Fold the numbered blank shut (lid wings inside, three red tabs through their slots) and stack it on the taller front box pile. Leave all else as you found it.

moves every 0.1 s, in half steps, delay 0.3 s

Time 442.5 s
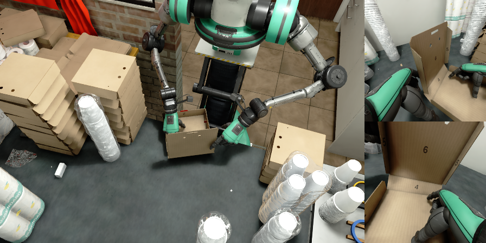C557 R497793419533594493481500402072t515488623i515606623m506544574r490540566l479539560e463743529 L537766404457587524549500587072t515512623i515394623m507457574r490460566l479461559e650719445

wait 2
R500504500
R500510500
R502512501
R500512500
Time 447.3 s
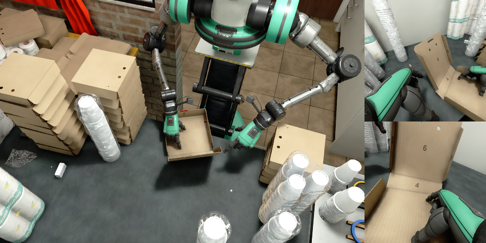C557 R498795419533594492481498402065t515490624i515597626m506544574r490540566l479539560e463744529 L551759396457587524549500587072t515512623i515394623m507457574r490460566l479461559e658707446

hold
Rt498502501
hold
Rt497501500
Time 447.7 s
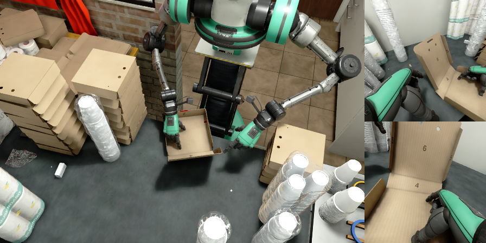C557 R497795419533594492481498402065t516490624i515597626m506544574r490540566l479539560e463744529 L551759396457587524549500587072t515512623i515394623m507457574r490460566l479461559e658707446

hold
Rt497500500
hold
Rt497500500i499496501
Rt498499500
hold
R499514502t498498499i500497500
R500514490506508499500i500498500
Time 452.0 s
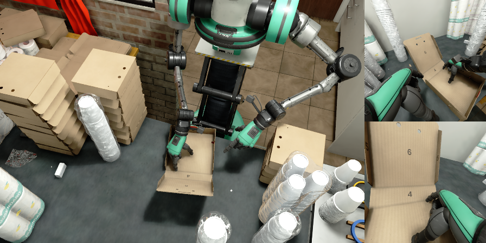C557 R499795389525594476433499425064t516490623i516597626m506544574r490540566l479539560e491750504 L551759396457587524549500587072t515512623i515394623m507457574r490460566l479461559e658707446

hold
Ri500502500
hold
Ri500501500
hold
Ri500502499
Rt499502500
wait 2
Ri500501500
hold
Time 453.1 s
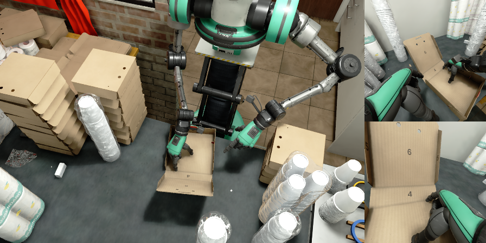C557 R499795389525594476433499426065t516490622i516597626m506544574r490540566l479539560e491750504 L551759396457587524549500587072t515512623i515394623m507457574r490460566l479461559e658707446

Ri499500500
Ri500499500
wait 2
Ri500498501
hold
R500508503i500498501e493500500
R503496502500500500500i499498500e479498502
R508480506e470496503
R516466512t499499501i499501500e476498505
R521456518503496502500t500496500i500509498e486498505
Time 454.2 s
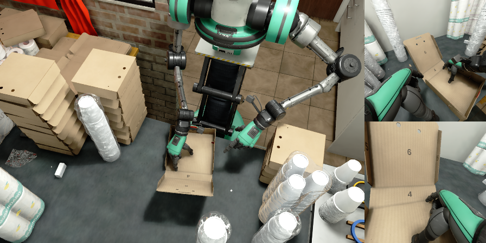C557 R499794389525594476433499426064t516492622i516597626m506544574r490540566l479539560e489750504 L551760396457587525549500587072t515512623i515394623m507457574r490460566l479461559e658707446

R522454524508488506500t500496500i500510498
R521452525510480510500
R515456526511474516500i500504499
R513460527513470517500
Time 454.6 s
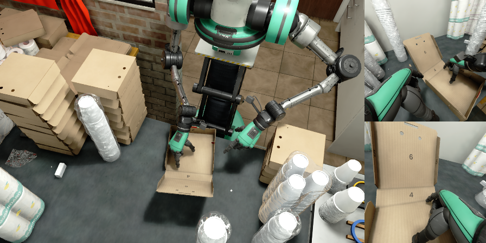C557 R503787392524594478435499424067t515490623i515600625m506544574r490540566l479539560e486749505 L551759396457587525549500587072t515512623i515394623m507457574r490460566l479461559e658707446

R510468527513468517500
R507474528510468517500
R509480529509468519500
R510488527506468519500
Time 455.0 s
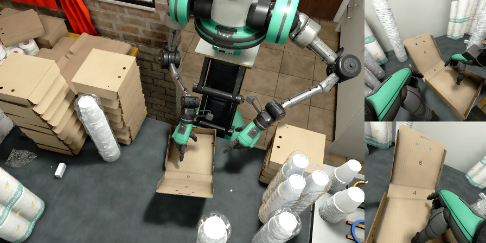C557 R506779398517598489451499413072t515488623i515606624m506544574r490540566l479539560e481748504 L551760396457587525549500587072t515512623i515394623m507457574r490460566l479461559e658707446

R511496528505468521500
R511498528502468521500
R511500528502470521500
R510500530503470520500
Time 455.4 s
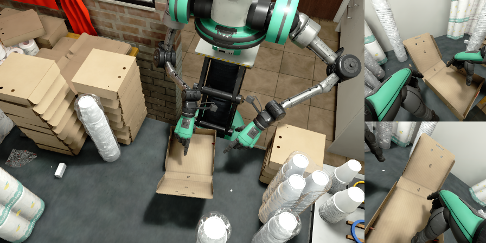C557 R507775404504600496472498404072t515488623i515606624m506544574r490540566l479539560e475747506 L551760396457587525549500587072t515512623i515394623m507457574r490460566l479461559e658707446

R510500530503468520500
R510500530503468520500
R512500531505470521500e473488503
R513500529502470521500
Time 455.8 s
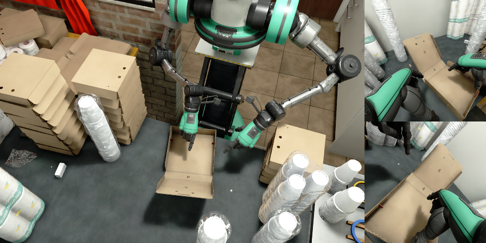C557 R509775411489599497495497400072t515488623i515606624m506544574r490540566l479539560e470745508 L551760396457587525549500587072t515512623i515394623m507457574r490460566l479461559e658707446

R512502531497470520500
R511504533493470522500
R511504533491472523500
R511504533489472522500
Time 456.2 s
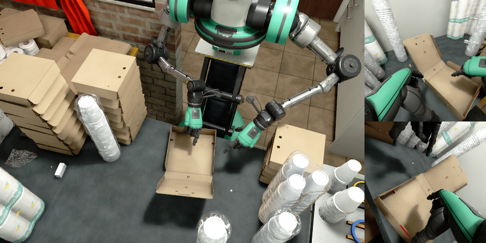C557 R511775417475597494518499402072t515488623i515606624m506544574r490540566l479539560e465743510 L551760396457587525549500587072t515512623i515394623m507457574r490460566l479461559e658707446

R512504531490472520500
R511504533489472522500
R509504532489472522500
R509506532489470522500
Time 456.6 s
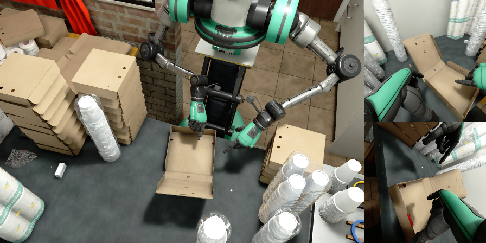C557 R512776423462590480539497408072t515488623i515606624m506544574r490540566l479539560e460741515 L551760396457587525549500587072t515512623i515394623m507457574r490460566l479461559e658707446

R509508532491472523500
R506508532489472522500
R503510530486472519500
R500512527484472518500
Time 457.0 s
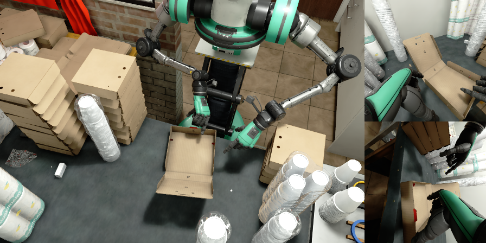C557 R514777429454581464558497419072t515488623i515606624m506544574r490540566l479539560e456739520 L551760396457587525549500587072t515512623i515394623m507457574r490460566l479461559e658707446

R497516528483472517500
R495518526481472516500
R492520524479472515500
R492522521481472513500
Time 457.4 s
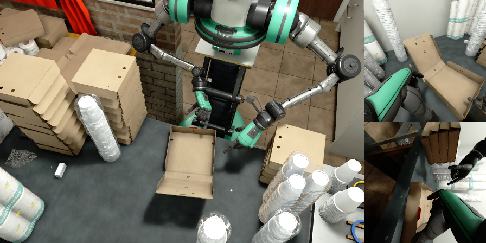C557 R515778435452569446574499432072t515488623i515606624m506544574r490540566l479539560e450734526 L551760396457587525549500587072t515512623i515394623m507457574r490460566l479461559e658707446

R493524520481470513500
R491526513481472513500
R491530506482478511500e492490511
R492534497483482510500
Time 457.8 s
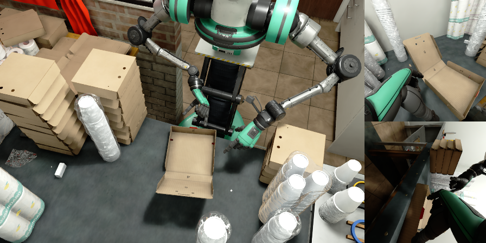C557 R514782439458555428586499449072t515488623i515606624m506544574r490540566l479539560e446729533 L551760396457587525549500587072t515512623i515394623m507457574r490460566l479461559e658707446

R494536491482484507500
R494530491486488505500
R496516495
hold
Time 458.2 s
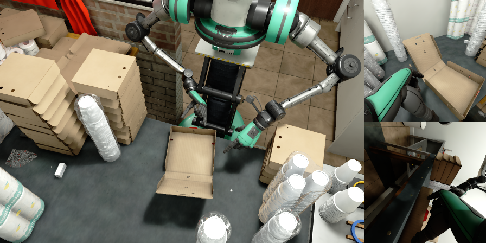C557 R512788439467542415593500464072t515488623i515606624m506544574r490540566l479539560e445729534 L551760396457587525549500587072t515512623i515394623m507457574r490460566l479461559e658707446

hold
hold
hold
hold
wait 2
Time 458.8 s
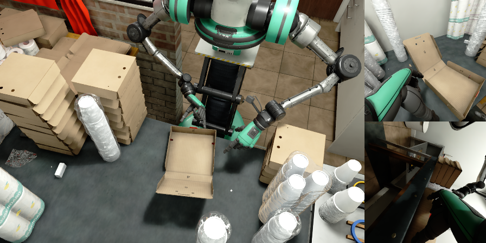C557 R512791438470537412594500467072t515488623i515606624m506544574r490540566l479539560e446730534 L551760396457587525549500587072t515512623i515394623m507457574r490460566l479461559e658707446

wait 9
R501500498 L498500496500498500500
R501500486 L489500477500492500500
R501500471 L479498457500488500500
R507500468 L475498447498484499500e465528477
R511500471 L474498444500484497500
R515500476 L475498447500484497500
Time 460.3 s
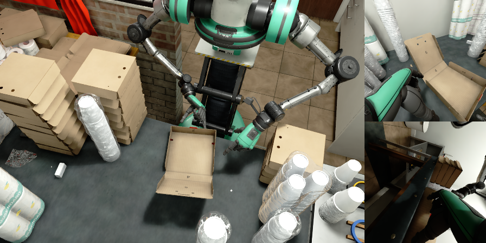C557 R512791435470537412594500467072t515488623i515606624m506544574r490540566l479539560e447731533 L549760391456587523545500589072t515512623i515394623m507457574r490460566l479461559e655710444

R517500477 L475498447498484499500
R516500475 L475498447498482499500
R516500475 L475498447498482499500
R516498475 L473498445498484499500
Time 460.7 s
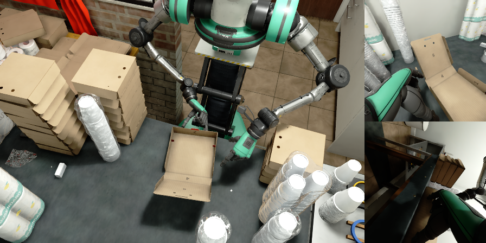C557 R515791429470537412594500467072t515488623i515606624m506544574r490540566l479539560e449734529 L543759379454587517534499594072t515512623i515394623m507457574r490460566l479461559e647716439

R515498476 L475498447498484499500
R509500477 L475498447498484499500
R506500482 L477498451498484499500
L485500469
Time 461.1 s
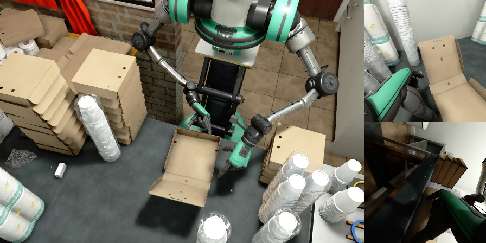C557 R518791424470537412594500467072t515488623i515606624m506544574r490540566l479539560e452736525 L538759368453588511523500597072t515512623i515394623m507457574r490460566l479461559e637721435

R500498497 L496500489498496499500
L500498500498498499500
L499498502
R500500500
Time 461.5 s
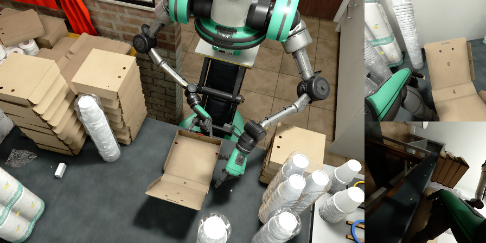C557 R519791422470537412595500467072t515488623i515606624m506544574r490540566l479539560e453737523 L535759360453588507515500599072t515512623i515394623m507457574r490460566l479461559e630722432

hold
hold
hold
hold
hold
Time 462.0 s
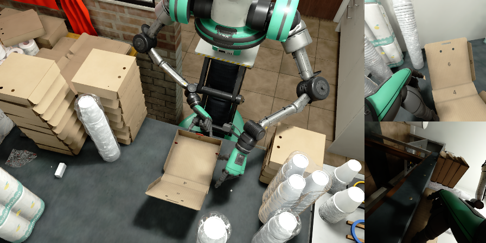C557 R519791422470537412595500467072t515488623i515606624m506544574r490540566l479539560e453737523 L535759360453588507515500599072t515512623i515394623m507457574r490460566l479461559e630722432

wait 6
L484504458500504500500
L467510416500506500500
L459514400500506500500
L462520407500506500500
L465526427500506500500
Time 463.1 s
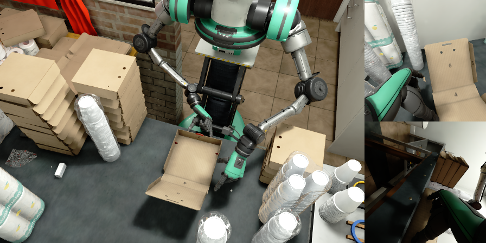C557 R519791422470537412594500467072t515488623i515606624m506544574r490540566l479539560e453737523 L532760352454588508517500599072t515512623i515394623m507457574r490460566l479461559e623722428

L466528452497504500500
L463518483499504502500
L464502506499504504500
L482484524499506504500
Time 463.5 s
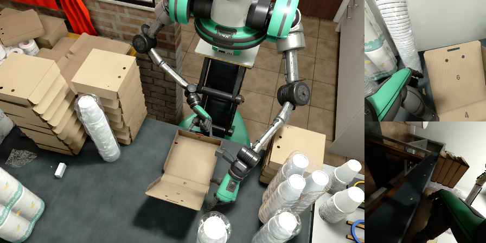C557 R519791421470537412594500467072t515488623i515606624m506544574r490540566l479539560e453737523 L524765336454588511522499598072t515512623i515394623m507457574r490460566l479461559e604718422

L504472538500508503500e548506506
L521464545500512503500e562502506
L523462549499516502500e561500508
L524462552500518500500
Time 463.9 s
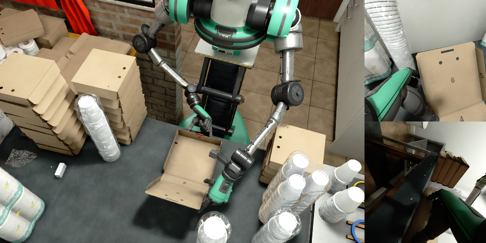C557 R519791421470537412594500467072t515488623i515606624m506544574r490540566l479539560e453737523 L520763341452587513526500597072t515512623i515394623m507457574r490460566l479461559e605718423

L522466554503518500500
L523470557502516501500
L523474559502512501500
L524480562500508500500
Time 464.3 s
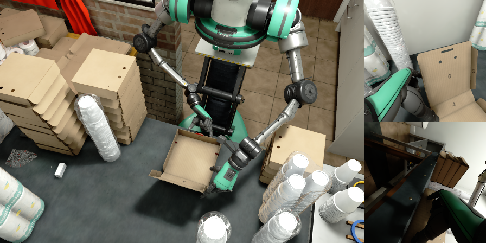C557 R519791422470537412594500467072t515488623i515606624m506544574r490540566l479539560e453737523 L525755352454587518537500593072t515512623i515394623m507457574r490460566l479461559e617718425

L523486564
L521492565
L520496564503502500500
L520502564
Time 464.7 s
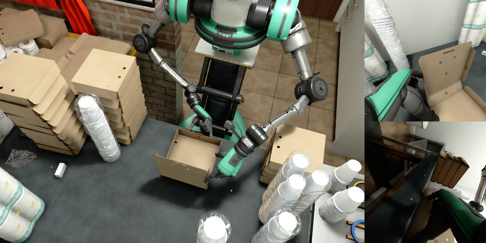C557 R519791422470537412595500467072t515488623i515606624m506544574r490540566l479539560e453737523 L529751365455587520542501591072t515512623i515394623m507457574r490460566l479461559e629719429

L520508564
L520514564
L519516559
L513512537
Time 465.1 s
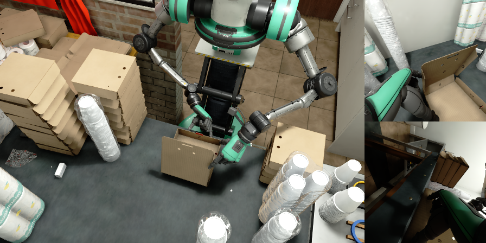C557 R519791422470537412595500467072t515488623i515606624m506544574r490540566l479539560e453737523 L534751378455587521543500590072t515512623i515394623m507457574r490460566l479461559e639719435

Li501501500
hold
L498500499
hold
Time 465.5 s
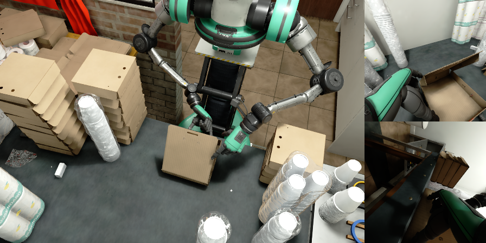C557 R519791422470537412594500467072t515488623i515606624m506544574r490540566l479539560e453737523 L536754387455587521543500590072t515512623i515394623m507457574r490460566l479461559e644718439

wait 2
Li500501500
Li500503501
Li500504501
Li500505502
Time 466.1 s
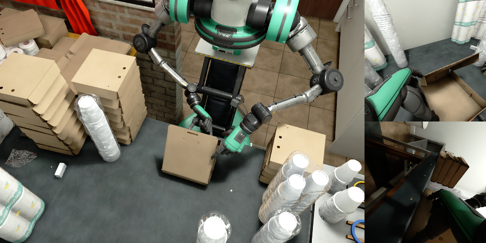C557 R519791422470537412595500467072t515488623i515606624m506544574r490540566l479539560e453737523 L536754386455587522543500590072t515512623i516394623m507457574r490460566l479461559e644718438

Li500506502
Li499506502
Li499505501
Li500504501
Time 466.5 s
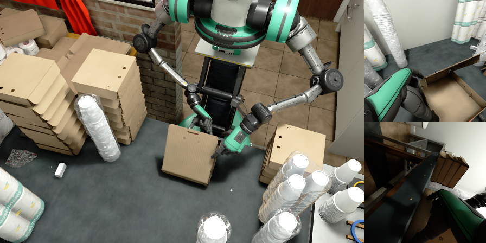C557 R519791422470537412595500467072t515488623i515606624m506544574r490540566l479539560e453737523 L536754386455587522543500590070t515512623i516399625m507457574r490460566l479461559e644718438

hold
hold
Ri501499500 Li500501500
hold
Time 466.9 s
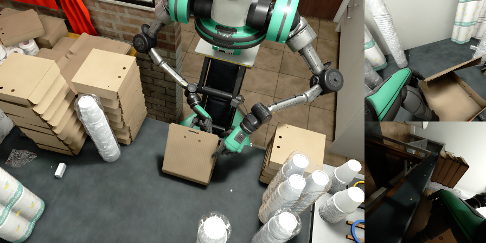C557 R519791422470537412595500467072t515488623i515606624m506544574r490540566l479539560e453737523 L536754386455587522543500590067t515512623i515404626m507457574r490460566l479461559e644718438

Li500499500
Li500494499
Li500492498
Ri499501500 Li500493498
Li500495498
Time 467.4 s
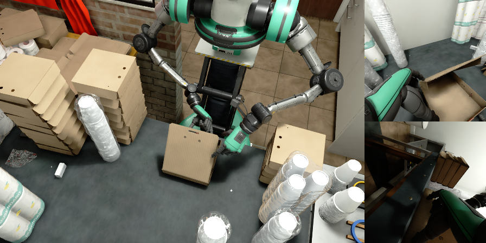C557 R519791422470537412595500467071t515488623i516605624m506544574r490540566l479539560e453737523 L536754386455587522543500590068t515512623i515403626m507457574r490460566l479461559e644718438

hold
Ri500499500 Li500497499
Li500497499
hold
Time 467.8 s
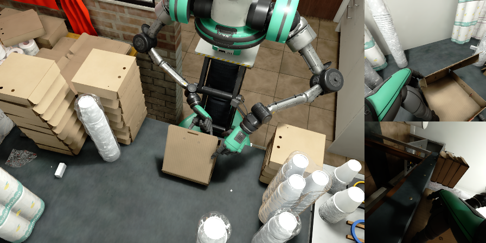C557 R519791422470537412594500467072t515488623i515606623m506544574r490540566l479539560e453737523 L536754386455587522543500590072t515512623i515395624m507457574r490460566l479461559e644718438

Li500501500
hold
hold
hold
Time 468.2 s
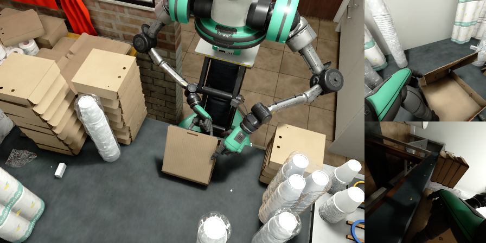C557 R519791422470537412595500467072t515488623i515605623m506544574r490540566l479539560e453737523 L536754386455587522543500590073t515512623i515392623m507457574r490460566l479461559e644718438

Li500501501
hold
hold
hold
hold
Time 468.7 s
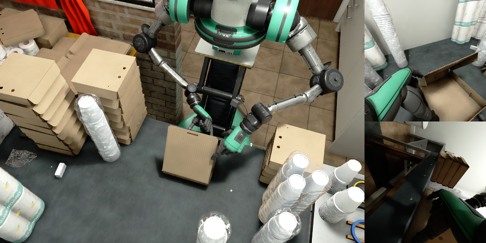C557 R519791422470537412595500467072t515488623i515605623m506544574r490540566l479539560e453737523 L536754386455587522543500590072t515512623i515394623m507457574r490460566l479461559e644718438

hold
Ri500499500
Ri500497501
Ri500496501
Ri500495501
Ri500495501
Ri500496501
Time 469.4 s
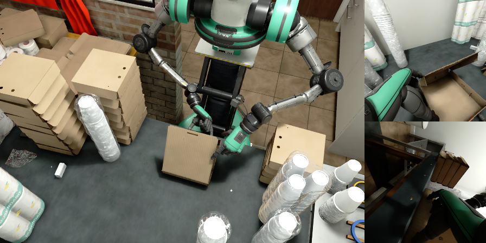C557 R519791422470537412595500467071t515488623i515603624m506544574r490540566l479539560e453737523 L536754386455587522543500590072t515512623i515394624m507457574r490460566l479461559e644718438

Ri500496501
Ri500496501
Ri500496501
Ri500496501
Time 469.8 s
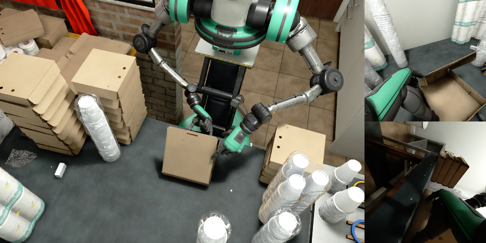C557 R519791422470537412595500467068t515488623i515598625m506544574r490540566l479539560e453737523 L536754386455587522543500590072t515512623i515394624m507457574r490460566l479461559e644718438

Ri501497501
hold
hold
hold
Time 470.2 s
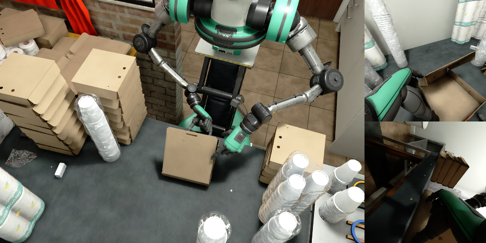C557 R519791422470537412595500467066t515488623i516594626m506544574r490540566l479539560e453737523 L536754386455587522543500590072t515512623i515394624m507457574r490460566l479461559e644718438

hold
Ri499500500
Ri499501500
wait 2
Ri500502499 Li499501500
hold
Ri500503499 Li500501500
Ri500504499 Li500502500
Ri500508498 Li501500500
Ri500508498
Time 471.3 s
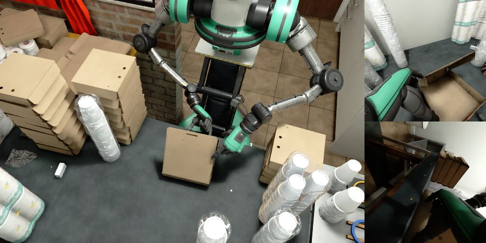C557 R519791422470537412595500467067t515488623i515596626m506544574r490540566l479539560e453737523 L536754386455587522543500590072t515512623i515395624m507457574r490460566l479461559e644718438

hold
hold
Ri500501500
hold
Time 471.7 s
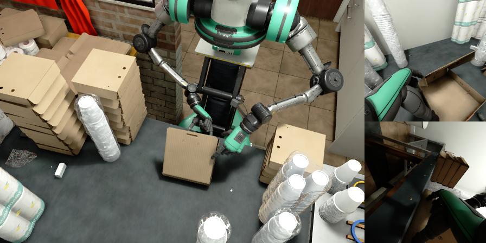C557 R519791422470537412594500467071t515488623i515604624m506544574r490540566l479539560e453737523 L536754386455587522543500590072t515512623i515395623m507457574r490460566l479461559e644718438

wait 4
L506510519500498500500e514496508
L510520537500496500500e523496517
L511528545
L510530544
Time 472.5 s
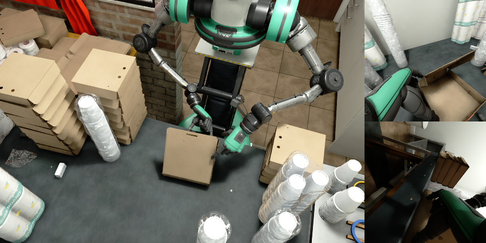C557 R519791422470537412594500467072t515488623i515606624m506544574r490540566l479539560e453737523 L536754388455587521542500591072t515512623i516394623m507457574r490460566l479461559e645718439

L508536540
L507540535i499500500
L507544530
L507544528
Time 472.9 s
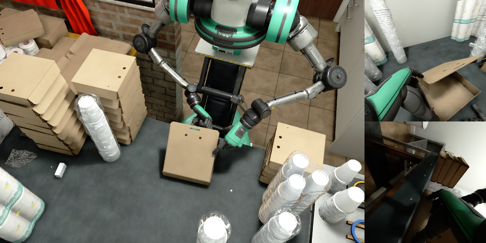C557 R519791422470537412594500467072t515488623i515606624m506544574r490540566l479539560e453737523 L538761397454587521541500591072t515512623i516394623m507457574r490460566l479461559e649718444

L506544522
L504540515i500502500
L503524510i500504501
Li500504501
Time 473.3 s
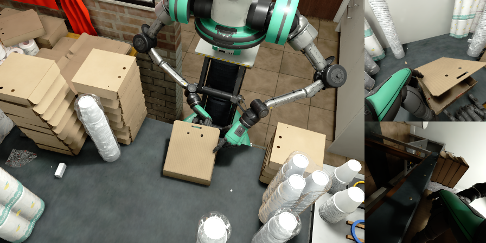C557 R519791422470537412594500467072t515488623i515606624m506544574r490540566l479539560e453737523 L540770402454587521542500591072t515512623i515394623m507457574r490460566l479461559e650721448

L500500500i500505502
Li500506502
Li500507502
hold
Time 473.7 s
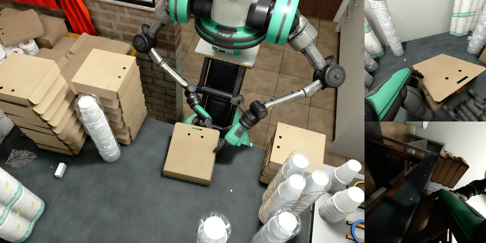C557 R519791422470537412595500467072t515488623i515606624m506544574r490540566l479539560e453737523 L540773403454587521542500591071t515512623i515396624m507457574r490460566l479461559e651721449

Li500505501
hold
hold
hold
hold
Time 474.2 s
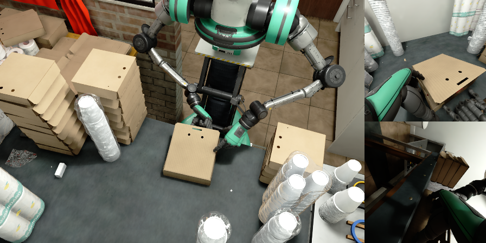C557 R519791422470537412595500467072t515488623i515606624m506544574r490540566l479539560e453737523 L540773403454587521542500591067t515512623i515403626m507457574r490460566l479461559e650721449

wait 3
Ri499499500 Li500502501
Ri499498500
Ri499497500
Ri500497501 Li501501500
Ri500496501 Li501500500
Ri500495502 Li500499499
Ri500495501 Li500498499
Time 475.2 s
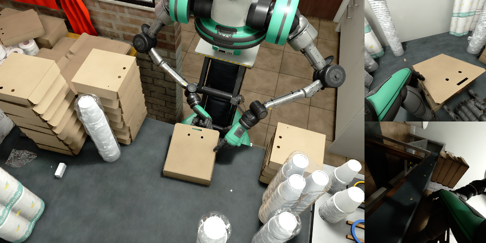C557 R519791422470537412595500467071t515488623i515604624m506544574r490540566l479539560e453737523 L540773403454587521542500591067t515512623i516404626m507457574r490460566l479461559e650721449

Ri501495501
Ri501496501
Ri501497501 Li499500500
Li499501500
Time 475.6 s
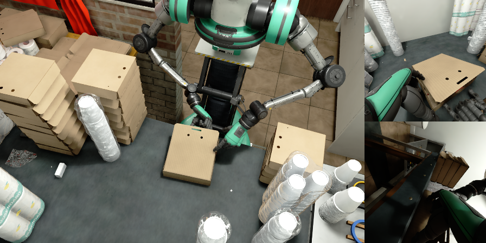C557 R519791422470537412595500467067t515488623i515597625m506544574r490540566l479539560e453737523 L540773403454587521542500591068t515512623i516402625m507457574r490460566l479461559e650721449

hold
Ri500498500 Li499502501
Li499502501
Ri500499500 Li500503501
hold
Li500501500
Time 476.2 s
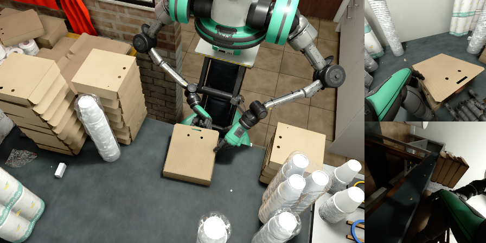C557 R519791422470537412595500467066t515488623i516595626m506544574r490540566l479539560e453737523 L540773403454587521542500591068t515512623i515402626m507457574r490460566l479461559e650721449

Ri499500500
Li500499499
hold
Li500499500
hold
Ri500501500 Li500501500
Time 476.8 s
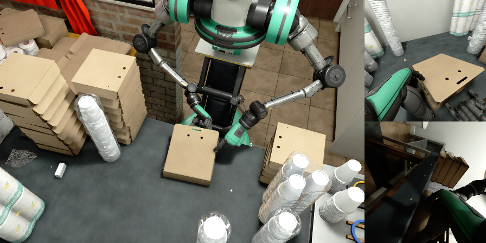C557 R519791422470537412595500467066t515488623i515594626m506544574r490540566l479539560e453737523 L540773403454587521542500591068t515512623i515403625m507457574r490460566l479461559e650721449

Ri500508498
Ri500511498 Li500501500
hold
Li500502501
